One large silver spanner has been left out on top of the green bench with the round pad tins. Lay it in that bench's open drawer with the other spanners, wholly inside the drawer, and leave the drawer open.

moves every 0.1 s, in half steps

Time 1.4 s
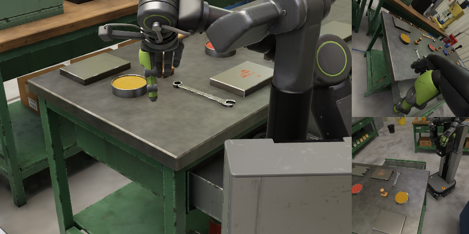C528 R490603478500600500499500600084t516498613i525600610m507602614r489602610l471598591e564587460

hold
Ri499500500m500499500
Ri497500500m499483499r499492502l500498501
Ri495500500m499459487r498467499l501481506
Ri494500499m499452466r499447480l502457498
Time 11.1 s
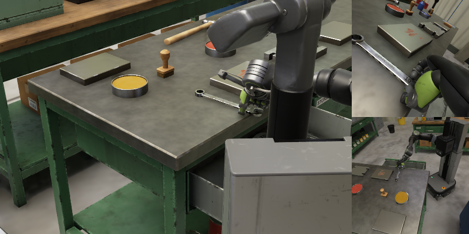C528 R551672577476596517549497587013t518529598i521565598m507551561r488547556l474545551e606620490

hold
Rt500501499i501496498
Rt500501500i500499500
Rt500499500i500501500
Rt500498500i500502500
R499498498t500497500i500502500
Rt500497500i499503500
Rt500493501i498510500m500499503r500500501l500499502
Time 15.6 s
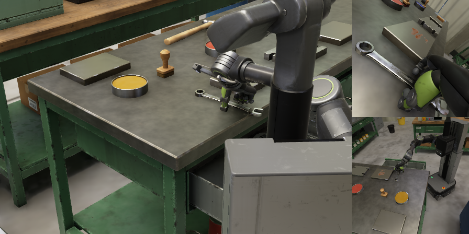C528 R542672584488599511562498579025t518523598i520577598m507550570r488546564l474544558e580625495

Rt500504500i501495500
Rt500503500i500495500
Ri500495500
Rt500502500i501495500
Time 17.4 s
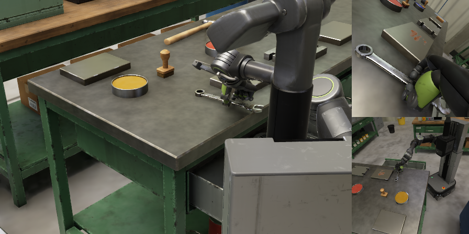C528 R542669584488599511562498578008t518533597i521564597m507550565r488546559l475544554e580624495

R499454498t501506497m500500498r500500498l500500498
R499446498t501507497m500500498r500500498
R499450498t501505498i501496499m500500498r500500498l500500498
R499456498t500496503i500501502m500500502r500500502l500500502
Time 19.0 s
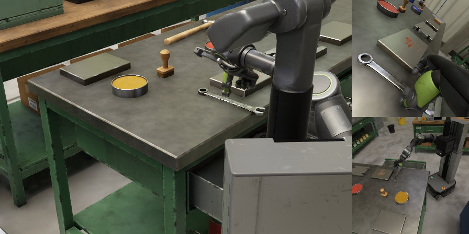C528 R543661585488599511563498578023t519524598i520576598m507550571r488546563l474544558e578621494

R502510499
R502510499
R500510500
R500510500
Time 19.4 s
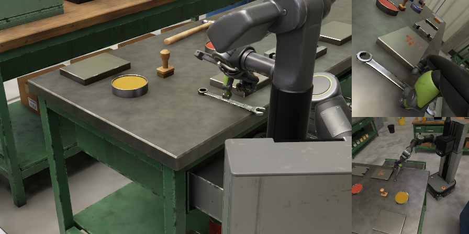C528 R544664585488599511563499577023t519524598i520576598m507550571r488546563l474544558e579622495

R500510500500502500500
R502510499
R502510499
R500512500
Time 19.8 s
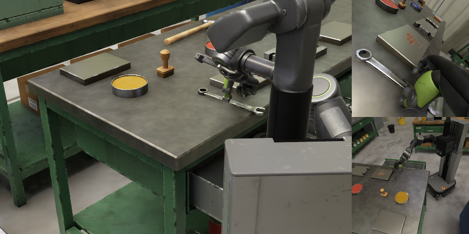C528 R544666586489599511564499577023t519524598i520576598m507550571r488546563l474544558e579623495

R500512500
R499510498
R499510498
R499510498
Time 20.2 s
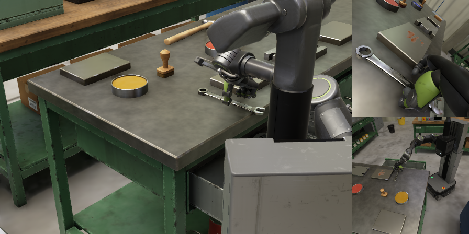C528 R544669586489599511564499577023t519524598i520576598m507550571r488546563l474544558e579624495

R499510498
R499510498
R499510498
R499510498
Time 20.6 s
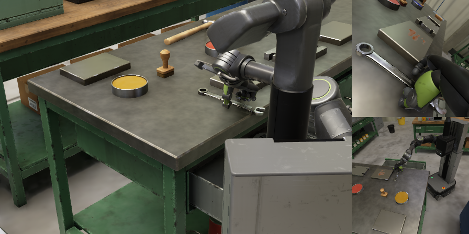C528 R544671586489599511564499577023t519524598i520576598m507550571r488546563l474544558e579625495

R499508498
R499506498
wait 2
R499500498
hold
Rt500505500i500495500
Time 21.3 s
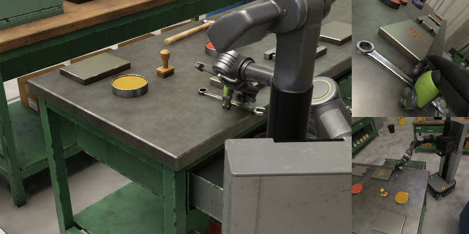C528 R544672586488599511564499577023t519524597i520576598m507550571r488546563l474544558e579626495

R499502498498502501500
Ri501495499
R499502498498500501500i501495499
Rt500502500i501495499
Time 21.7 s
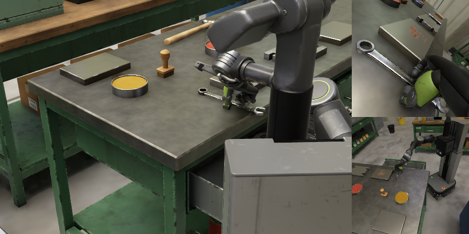C528 R544672585488599510564500577016t519528597i521570597m507550571r488546563l474544558e579626495

Ri500495499
Rt499503501i500496500
R500500500t500504500i500501500
Rt500504500
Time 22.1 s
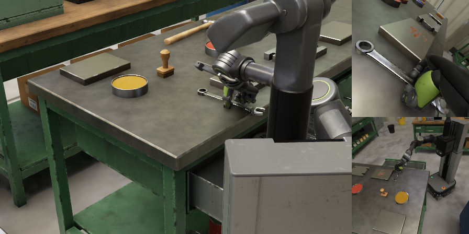C528 R544672586488599510564500577011t519531597i521566597m507550571r488546563l474544558e579626495

Rt500504500i500502500
Rt499500500i500498500
Rt500502499i501495499m500500498r500500499l500500499
Rt500504498i501493498m500499497r500500497l501500498
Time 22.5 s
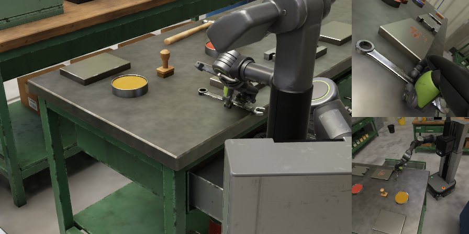C528 R544673586488599510564500577009t519533596i521566597m507550570r488546563l474544558e579626495

Rt501505497
Rt501507498i501494498m500500497l501500498
R499496498m500500497r500500498l501500498
R499490498i501494498r500500498
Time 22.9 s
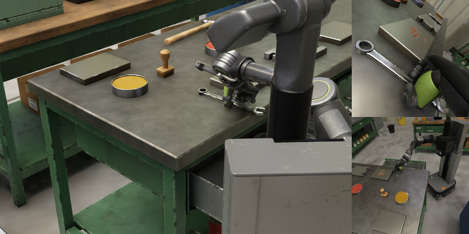C528 R544672586488599510564500577007t519534597i521565597m507550566r488546560l475544555e579626495

R500486500m500500497r500500498l500500498
R500480500r500500498l500500498
R499476498t500504498i500496498m500500498r500500498
R499474496m500500498
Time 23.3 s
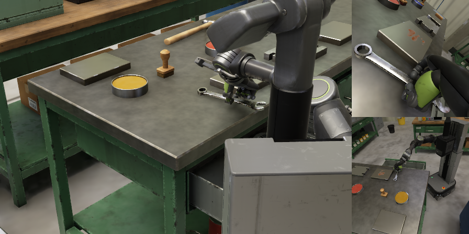C528 R544670586488599510564500577007t519534597i521564597m507550564r488546558l475544553e578625495

R499474496t500503498i500497498r500501499
R499472498t501503498m500501500l499501500
R499468498t501504498m500500501
R499466498t502505497l500501499
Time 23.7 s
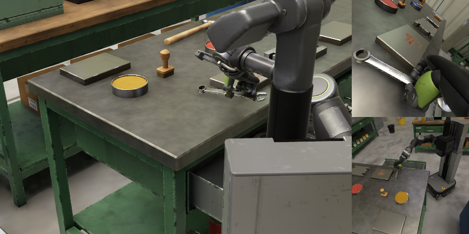C528 R544664586488599510564500577007t518534598i521564597m507550563r488547557l474545553e577623495

R497468499t502506497i501496499m500500499r499501499
R499470498t502507496
R499474498i501495498l500500499
R499480498t502508495m500500499r500500499
